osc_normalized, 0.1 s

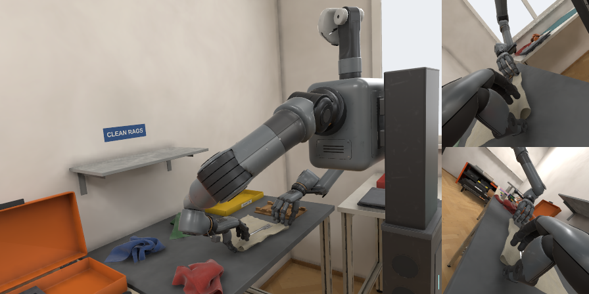R 339 -59 32, 6 42 -91, 13 90 42, 39, tips 17 19 123, 26 75 125, 6 75 124, -15 76 121. L 368 193 31, -4 -44 -90, 8 89 -44, 39, tips 16 -19 123, 26 -75 124, 6 -75 125, -15 -75 121. Base. Camera -297 927 502, 69 -71 -13, -72 -69 -8

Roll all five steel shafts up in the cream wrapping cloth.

[-0.020, 0.020, -0.003, 0.000, 0.000, 0.000, 0.18, 0.000, 0.000, 0.000, 0.000, 0.000, 0.000, 0.000, 0.000, 0.000, 0.000, 0.000, 0.000, -0.008, -0.007, -0.011, 0.000, 0.000, 0.000, 0.18, 0.000, 0.000, 0.000, 0.000, 0.000, 0.000, 0.000, 0.000, 0.000, 0.000, 0.000, 0.000, 0.000, 0.000, 0.000]
